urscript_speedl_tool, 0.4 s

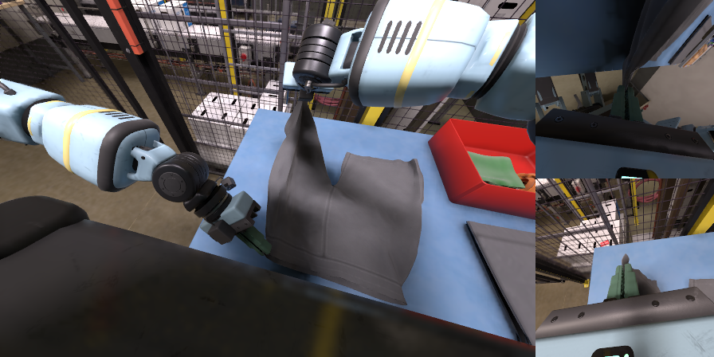R 100 262 493, 8 65 76, 99 2 -12, 3. L -9 380 97, 65 64 -40, 71 -70 4, 3. Base. Head 14 55. Camera 500, 0 81 58, 100 0 0

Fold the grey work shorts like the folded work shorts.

speedl(in_tool([0.003, 0.002, -0.004, -0.01, 0.02, 0.01]), a=5) # right
rq_move(253) # right
speedl(in_tool([0.001, 0.003, -0.002, 0.00, 0.01, 0.01]), a=5) # left
rq_move(244) # left
set_base([0.000, 0.000, 0.000])
set_head([0.00, 0.00])
